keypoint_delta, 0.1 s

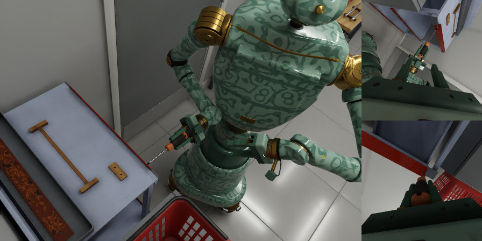R 112 926 547, -71 1 -70, 53 67 -53, 32. L 296 802 467, -74 60 29, -59 -80 12, 50. Base. Camera 1838, 12 81 57, 99 -14 0

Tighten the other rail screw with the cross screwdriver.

R498500498504507496494494506 L499500500 B500500500
